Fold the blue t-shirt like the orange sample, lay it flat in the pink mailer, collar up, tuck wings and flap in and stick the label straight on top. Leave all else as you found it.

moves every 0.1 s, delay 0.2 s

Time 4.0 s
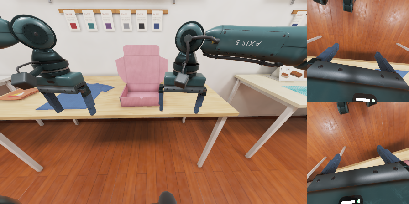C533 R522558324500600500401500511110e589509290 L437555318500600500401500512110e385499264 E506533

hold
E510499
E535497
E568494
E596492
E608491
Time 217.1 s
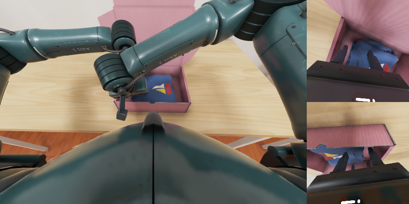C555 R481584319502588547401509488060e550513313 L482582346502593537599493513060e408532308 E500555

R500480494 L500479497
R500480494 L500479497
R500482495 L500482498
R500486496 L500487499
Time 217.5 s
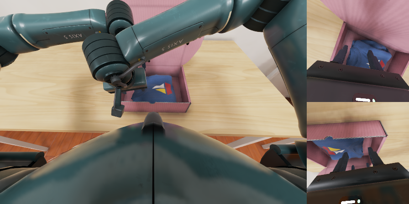C555 R481575317501588547401508487060e551509311 L482573345502593537599493513060e408527307 E500555

R500492498 L500493499
R500498499
L500500500
hold
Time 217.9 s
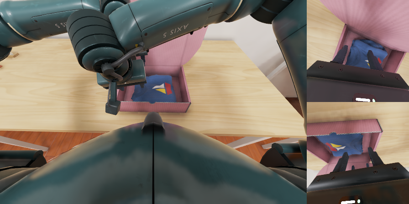C555 R481569315502588547401508488060e552506310 L482567344501593538599493513060e408524307 E500555

hold
R501500501 L498500501
L496500501500501500500
R502500501499500501500 L494500500500502499500
R503501501499501501500 L493500499500503499500
R504501501499501500500 L491499499500504499500
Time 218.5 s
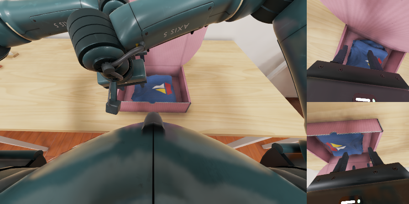C555 R482569315502588547401508488060e552506310 L481567344502593537599493512060e408524306 E500555

R504500502498501500503 L489498500500505498497
R505500502498501501500 L488498500500505498500
R506500503498502501500 L487498499500505498496
R507500503 L486497499500506498500
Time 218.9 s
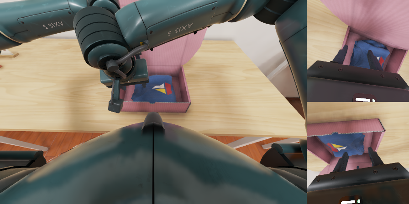C555 R483569316501589545401507489061e554506310 L477566344506593537599491506060e402525304 E500555

R507500503498501501500 L485496499500507498500
R508500503498502501500 L485494499500507498500
R508500503498502501500 L486493499500507498496
R508501504498502501503 L486494499500507498500
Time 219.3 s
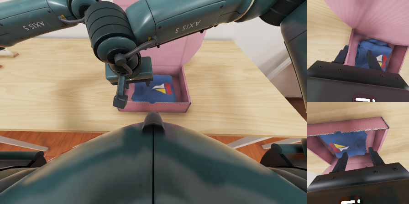C555 R486569317501591542401506491063e558507311 L471565344512592537599488497056e395527299 E500555

R508501504497501501500 L487494499500507497500
R509500504497501501500 L489493499500508497500
R509500504498502501500 L489492499500508498497
R510501505498502500500 L489491499502510499500
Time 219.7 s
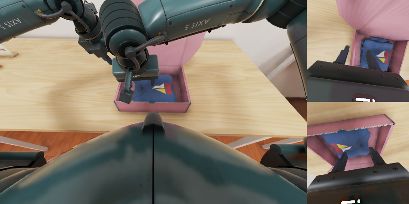C555 R490569319501592539400504493066e563508311 L465562343519592535598484486052e388528293 E500555

R510501505497502500500 L490491499504512499500
R511501505497502501500 L491489498505512499500
R512502505497502501503 L491487498505512499497
R513503506497502500500 L491485498505513499500
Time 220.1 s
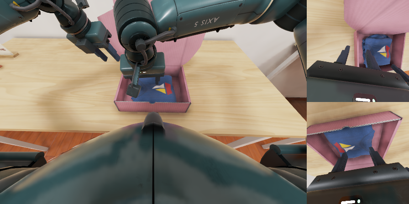C555 R494569321501593535400503496066e568510311 L461558343527590534594483471049e383529287 E500555

R512503507497502500500 L491484498505513499500
R512503506497502501500 L492484498506512499500
R512503506497502501500 L493483498506512499496
R511503506497502501500 L495482498505513500500
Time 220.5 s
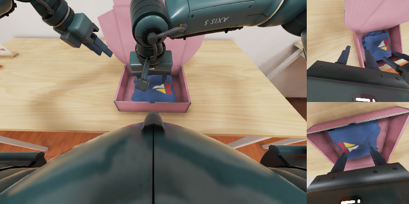C555 R499570323501595531400502499069e574512311 L457552342535587535586485452046e379530282 E500555

R509504505497502500500 L496483499505513500500
R508504504497501500500 L498483499505513499500e497497495
R507504504497501501500 L499483499505513498500e498496496
R506504504498501501500 L501483500506514498500
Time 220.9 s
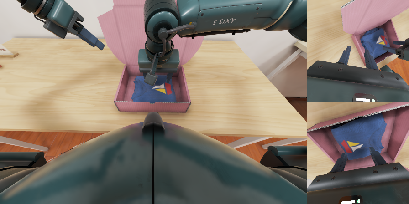C555 R504572326501596527400500502069e579514310 L454544341543583535575489435042e377529279 E500555

R505504503498501500500 L502483501506515497497
R505504503 L502483501506516496500
R505505503499500500500 L502483501507517496500
R504505503498500500500 L502483502507517497500
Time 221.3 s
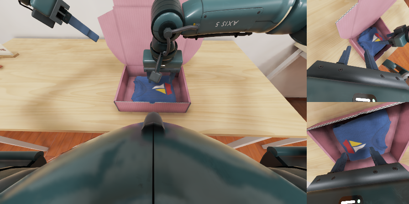C555 R507574327500597523400500503069e582516310 L454537341553579532559493420040e377529278 E500555

R504505503 L503482503507516497500
R504505503499500500500 L503482503506516496500
R504506502499499500500 L503482503506516496500
R503506502499500500500 L503483503506515497500
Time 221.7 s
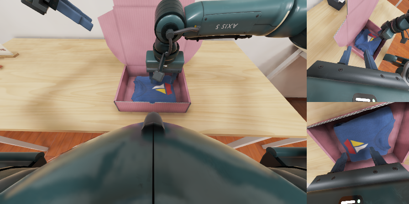C555 R509576329501598521400500503069e584518309 L455529342564573525537500407039e378529280 E500555

R502505501499500500500 L503485503506513497497
R501504501499500500500 L503487503505512497497
R501504501499500500500 L502489503504510498500
R501503501499500500500 L502490503503509498500
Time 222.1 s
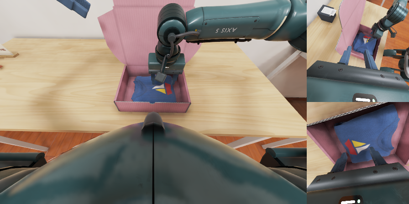C555 R510579329500598519400500503069e585519309 L457521343572567516515507401038e381529285 E500555

R500503501 L502491502503507498500
L501494502502505499500
R500502500499500500500 L501495501502504499500
hold
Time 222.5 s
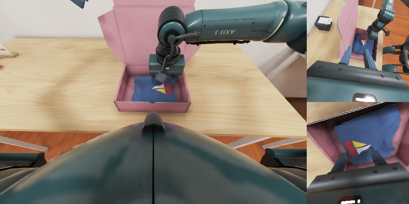C555 R511580330500598518400500503069e585520310 L457517344576564509501512401036e384528289 E500555

L500499500500501500500
hold
hold
R500504500
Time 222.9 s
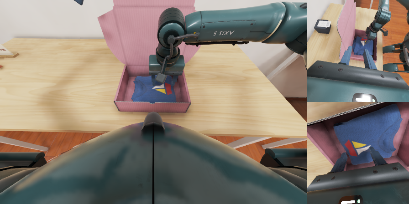C555 R511581330500599517400500503069e585521310 L458516344577563507497514401036e386528290 E500555

R500508500
R500513500
R500516501500500500496
R500517501e500505501
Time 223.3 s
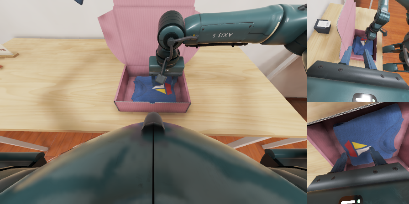C555 R511582330500599517400500503069e585522310 L458515344577564506497514401036e386528290 E500555

R500517501500500500494
R500516501
R500516501
R499514500500500500497
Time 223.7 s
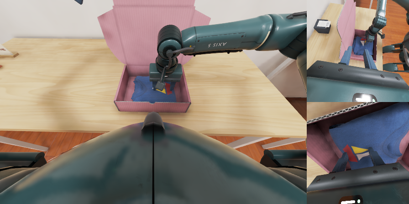C555 R511589330501599517400500503063e585524311 L458515344577564507497514401036e386528290 E500555

R500510500
R500506500
hold
hold
